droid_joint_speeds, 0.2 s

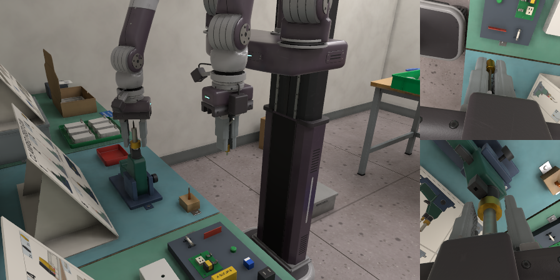R joints -25 57 22 71 0 29 145, 479 5 183, 0 0 -100, -87 50 0, 36. L joints 19 26 32 104 1 18 69, 383 300 267, 0 -1 -100, 100 0 0, 11. Torso joints 870. Base. Camera 758 818 553, -50 -77 -40, -84 54 0

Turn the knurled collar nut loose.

[0.00, 0.00, 0.00, 0.00, 0.00, 0.01, 0.02, 0.61, 0.00, 0.00, 0.00, 0.00, 0.00, 0.00, 0.00, 1.00, 0.000, 0.000, 0.000, 0.00]
